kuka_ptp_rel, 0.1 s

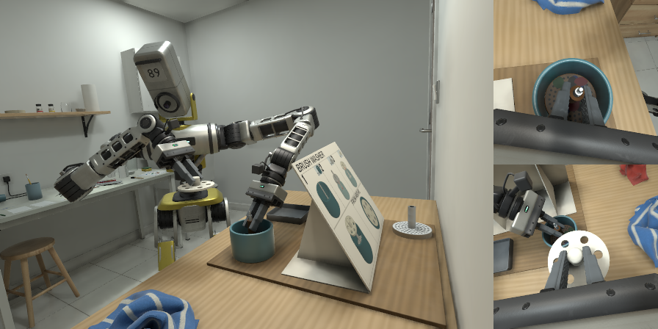R joints 71 18 -56 114 -123 85 -148, 446 60 228, 45 53 -72, 77 -64 0, 23. L joints 110 60 -128 104 -59 33 141, 489 196 92, 31 -57 -76, -88 -48 0, 18. Torso joints 337. Base. Camera 1194 105 375, -98 13 -16, 15 99 -9

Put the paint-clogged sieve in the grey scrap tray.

R: GRIP(0.0)
L: PTP_REL {A1 2.39, A2 0.47, A3 0.69, A4 0.38, A5 0.35, A6 2.51, A7 1.25}
L: GRIP(0.2)
